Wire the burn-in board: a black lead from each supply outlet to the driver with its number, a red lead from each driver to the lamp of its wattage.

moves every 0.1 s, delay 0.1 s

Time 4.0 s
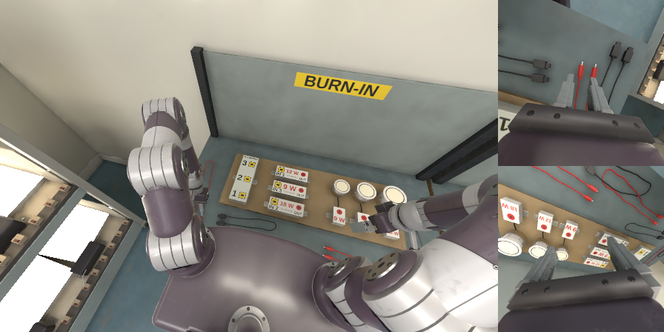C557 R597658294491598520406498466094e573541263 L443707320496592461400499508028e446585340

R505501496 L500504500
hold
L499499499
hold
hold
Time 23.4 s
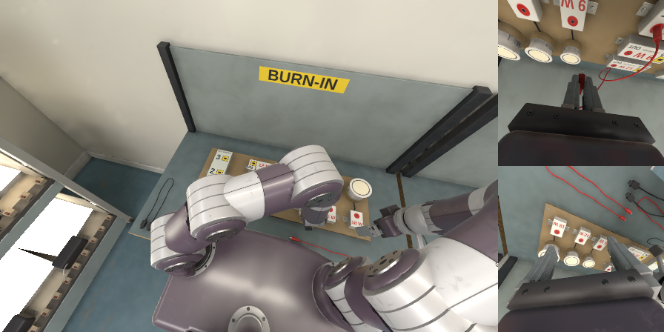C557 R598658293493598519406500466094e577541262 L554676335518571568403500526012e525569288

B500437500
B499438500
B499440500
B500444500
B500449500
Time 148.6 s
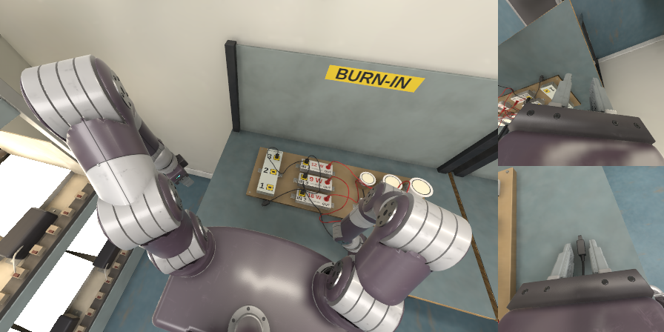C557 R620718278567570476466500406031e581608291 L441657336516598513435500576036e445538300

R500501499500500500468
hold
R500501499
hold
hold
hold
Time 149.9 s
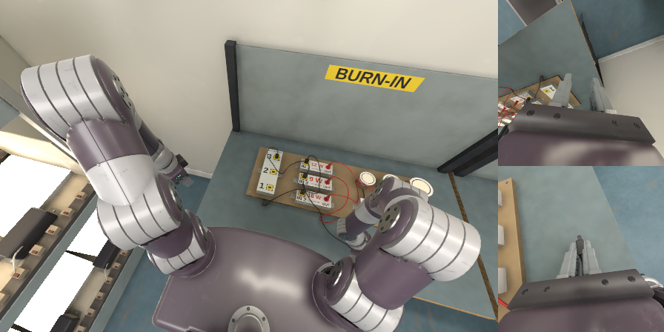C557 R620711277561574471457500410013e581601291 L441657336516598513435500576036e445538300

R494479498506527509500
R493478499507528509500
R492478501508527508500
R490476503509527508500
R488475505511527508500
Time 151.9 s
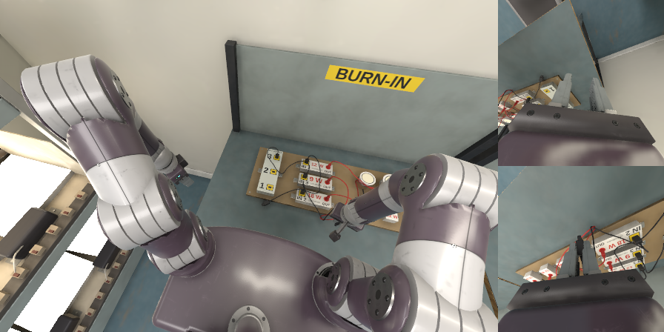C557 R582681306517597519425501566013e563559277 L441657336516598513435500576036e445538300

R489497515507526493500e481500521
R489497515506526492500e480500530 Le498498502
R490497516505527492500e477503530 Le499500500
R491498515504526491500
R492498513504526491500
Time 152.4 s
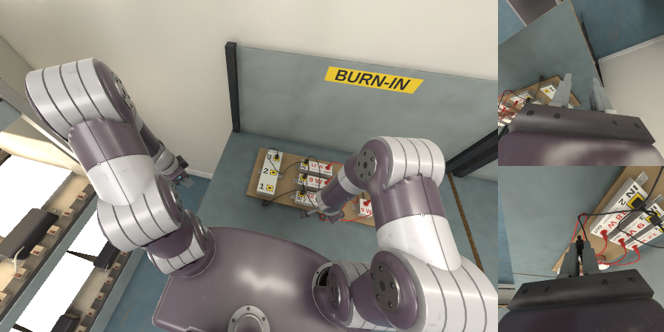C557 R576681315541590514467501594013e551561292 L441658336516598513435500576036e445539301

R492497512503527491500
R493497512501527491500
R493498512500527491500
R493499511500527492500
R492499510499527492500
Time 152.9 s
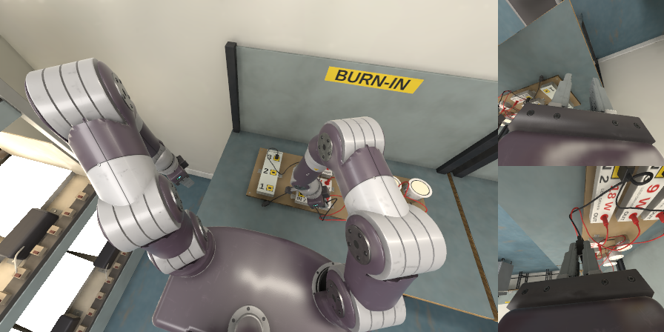C557 R572680322558581489518500598013e541567306 L441658336516598513435500576036e445539300

R493498510498527492500
R493498509497527493500
R493499508497525494500
R494499506497520495500
R496499504497515497500
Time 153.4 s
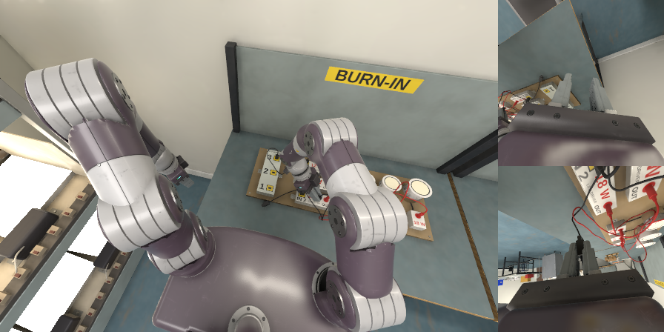C557 R567680327555572457561500579013e540579316 L441658336516598513435500576036e445539300

hold
R500499499500502500500
hold
R501499499
hold
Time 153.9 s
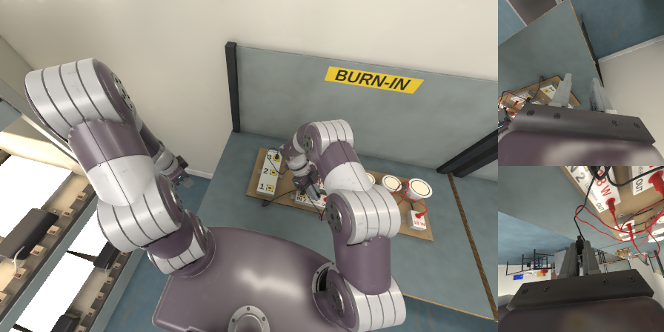C557 R567679328552571453567500574013e541581318 L441658336516598513435500576036e445539300

hold
R502500499
hold
R502499499
hold
hold
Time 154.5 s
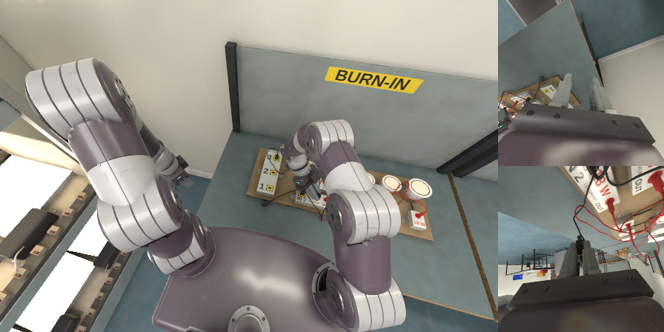C557 R567679328552571453567500575013e541581318 L441658336516598513435500576036e445539300

hold
B500500505
B502500517
B503500532
B504501546
B505501557
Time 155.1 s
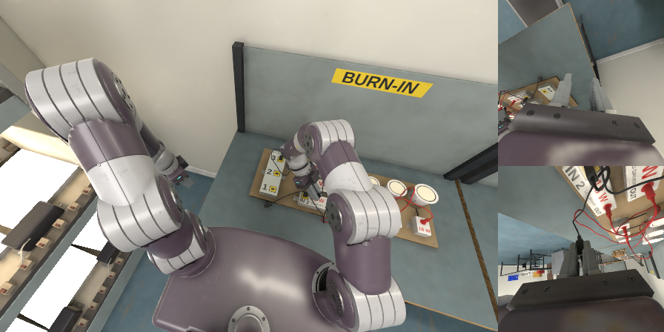C557 R567679328552571453567501575013e539581319 L441658336516598513435500576036e444539300

R499499499 B506501566
B506501569
B506501569
B505501567
B505501561
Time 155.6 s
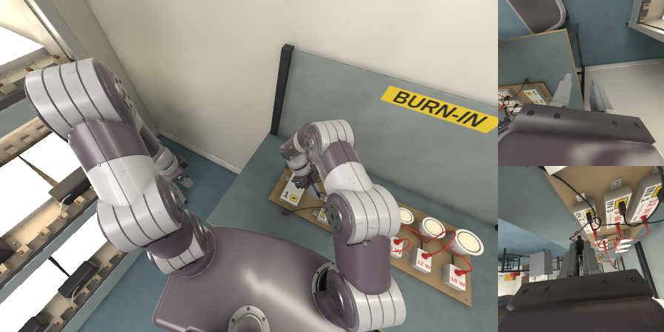C557 R567679328552571453567500575013e539581319 L441658335516598513435500576036e444539299

B504500551
B503500538
B502500524
hold
hold
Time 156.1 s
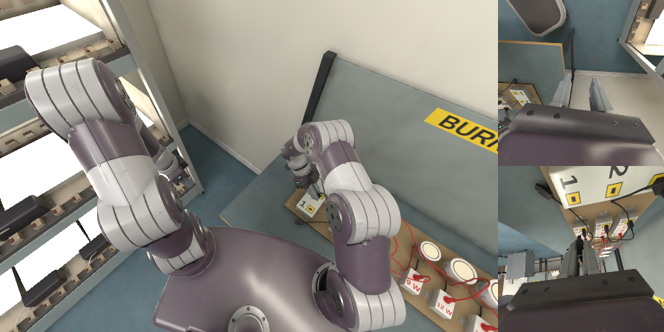C557 R567679328552571453567500575013e541581317 L441658335516598513435500576036e445539300

hold
hold
hold
R510500508
R520501518
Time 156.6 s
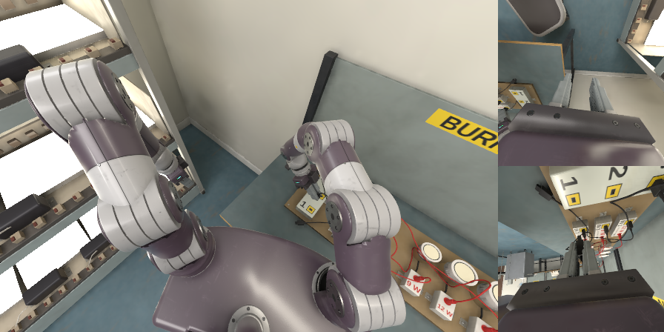C557 R568679329552571453567500575013e542581318 L441658336516598513435500576036e445539300

R526502524
R527505525
R525511523
R521518520501500499500
R513527511
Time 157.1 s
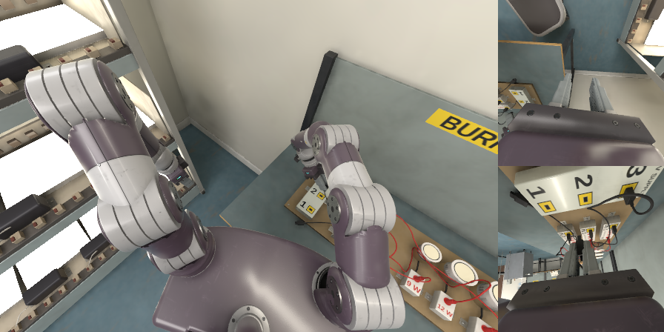C557 R581683341552571452567501574013e551593323 L441658336516598513435500576036e445539300

R505534503
R501531499
R500524499
R499513499
hold
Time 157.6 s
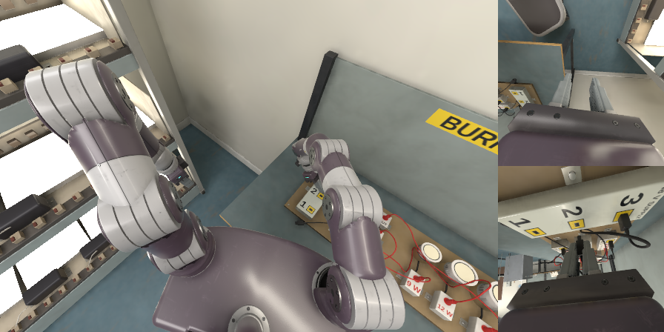C557 R583699343552570452567500574013e551607325 L441658335516598513435500576036e445539300

hold
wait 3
R500499499
hold
hold
R502504496
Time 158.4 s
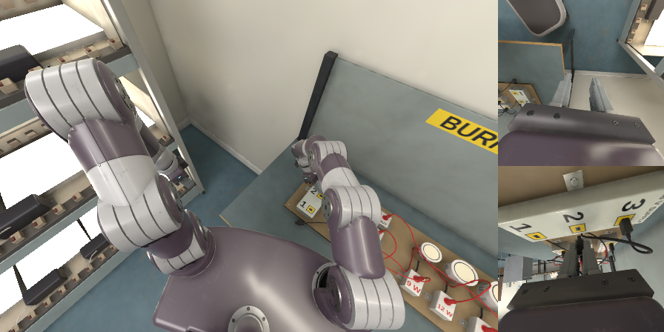C557 R583699343552571452567500574013e551606325 L441658335516598513435500576036e445539300

R504509494
R503510495
R501509498
R500509499
R500508499
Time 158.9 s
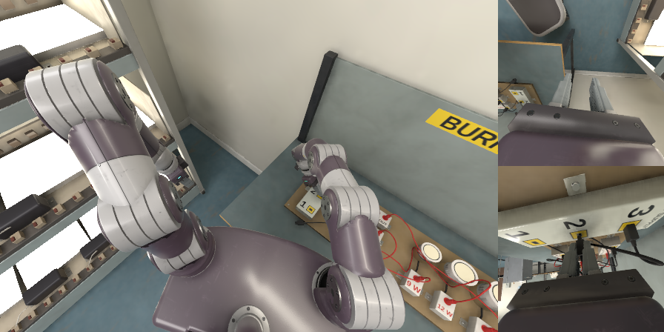C557 R584704342553570452567500574013e552611325 L441658336516598513435500576036e445539300

hold
hold
hold
R501501499
R501496499
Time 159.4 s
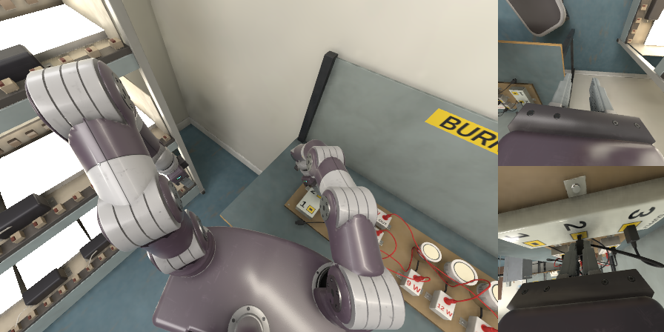C557 R584704342553570452567500574013e552611325 L441658336516598513435500576036e445540301

R500495500
R499496501
R498499500
R499502499
R501504499
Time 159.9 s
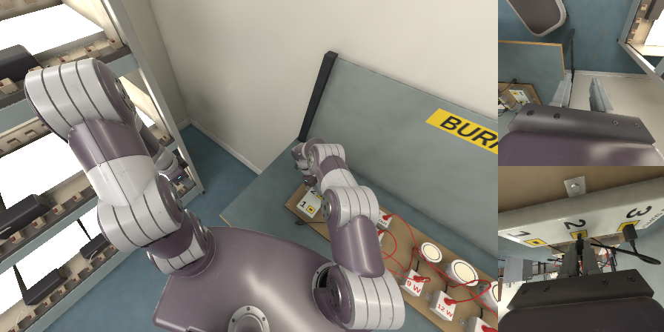C557 R583703342552571452567500574013e551610325 L441658335516598513435500576036e445539300

R501506499
hold
hold
R500506499
R500509498
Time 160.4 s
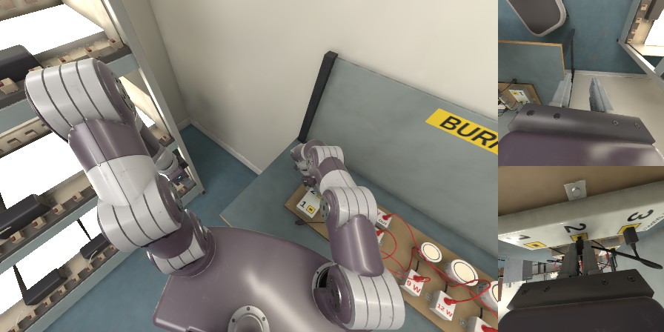C557 R583704343553570452567500574013e551612325 L441658336516598513435500576036e445539301

R500511498
R500513498
R500511498
hold
hold
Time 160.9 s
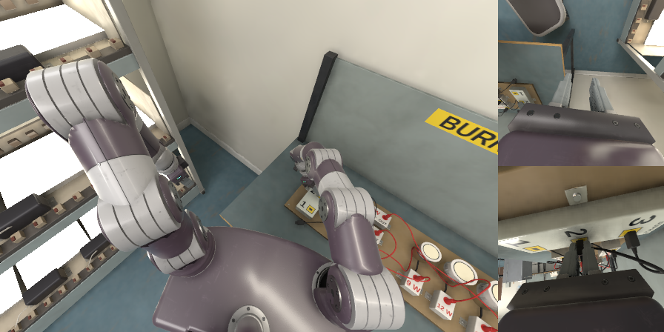C557 R583706343554569452567500574013e551615326 L441658336516598513435500576036e445540301

hold
R500506498
R500503498
R500500498
R500497499
hold
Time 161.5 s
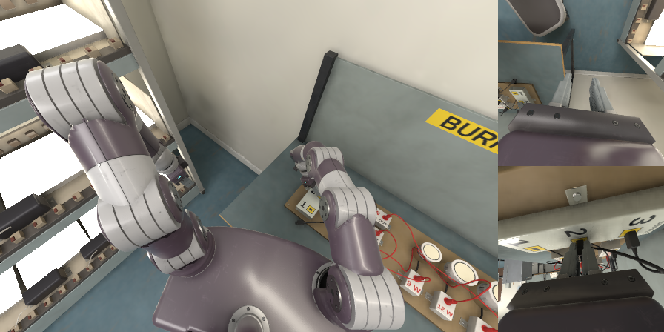C557 R583706342553571452567500574013e551613325 L441658336516598513435500576036e445539300

R500497499
hold
hold
R500497499500500500519
hold
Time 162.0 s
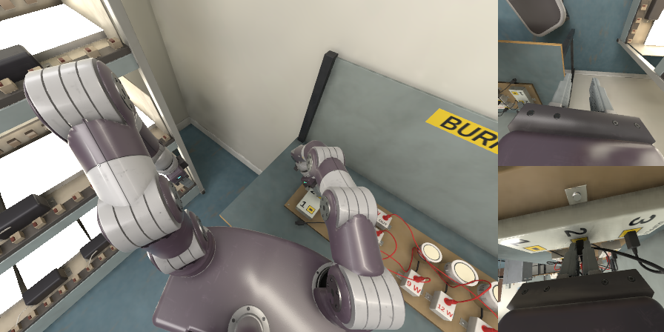C557 R583706342552571453567500574027e551612325 L441658335516598513435500576036e445539300

hold
hold
hold
hold
R500497499
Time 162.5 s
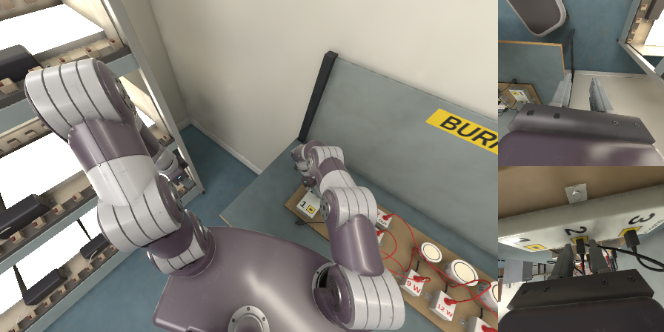C557 R583705342552571452567500574032e552612325 L441658335516598513435500576036e445539300

R495487503
R489477506501498502500
R486472505505493507500
R485474500510489512500
R485482488511486515500
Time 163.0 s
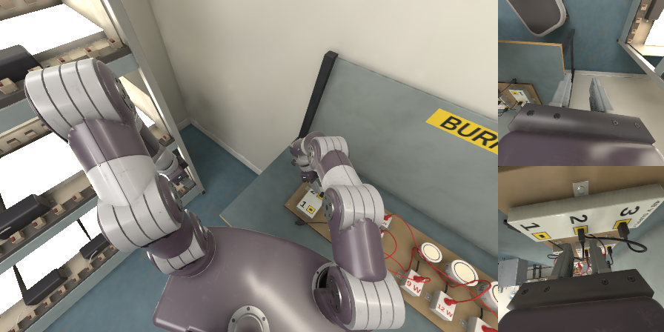C557 R578696345550577461562500579032e549601324 L441658335516598513435500576036e445539300

R485490476510485517500
R485496471509485518500
R485499469509485519500
R485500468508485519500
R484501468506485519500
